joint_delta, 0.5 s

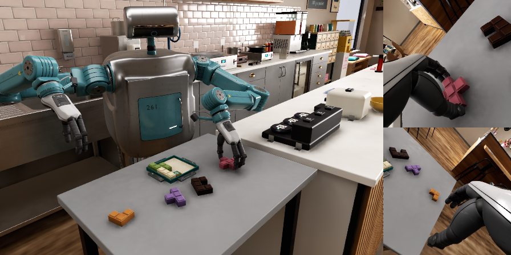R joints 143 93 -113 124 89 -73 18, 422 -384 173, 0 0 -100, 97 26 0, 78, tips 15 0 124, 21 93 125, 4 93 126. L joints 74 28 -73 114 35 -97 79, 508 84 26, 0 0 -100, -100 -8 0, 66, tips 15 -6 124, 21 -87 125, 4 -87 126. Torso joints 279. Camera 1190 -451 470, -81 46 -35, 50 86 -2

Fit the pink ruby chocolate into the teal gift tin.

R499500499500499501500499t500500500i500500500m500500500 L552414504489533406557485t500489500i500507500m500504500
